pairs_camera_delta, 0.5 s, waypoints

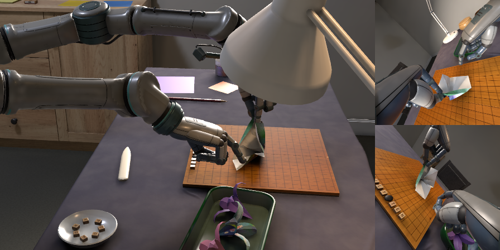R 51 91 946, 21 91 35, 97 -24 4, 0, tips 33 78 94, 29 110 115, 5 29 74, -8 26 69, -19 29 64. L 152 -12 1053, 10 95 30, -53 -20 82, 0, tips 13 -42 123, 19 -51 120, 7 -33 71, -8 -28 65, -17 -31 57. Camera 1255, 0 -91 -42

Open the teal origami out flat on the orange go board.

R: position x=+0 y=+1 z=+0 rotation rx=+0.0 ry=+0.0 rz=+0.0 thumb thumb_x=-1 thumb_y=+0 thumb_z=+0 index index_x=+0 index_y=+0 index_z=+0 middle middle_x=+0 middle_y=+0 middle_z=+0 ring ring_x=+0 ring_y=+0 ring_z=-1 little little_x=+0 little_y=+0 little_z=+1 | L: position x=+2 y=+6 z=-20 rotation rx=+9.7 ry=-13.7 rz=+4.2 grip=+1 thumb thumb_x=+5 thumb_y=-22 thumb_z=-10 index index_x=+2 index_y=+17 index_z=-8 middle middle_x=+0 middle_y=+1 middle_z=-1 ring ring_x=+0 ring_y=+0 ring_z=-1 little little_x=+0 little_y=+0 little_z=+1
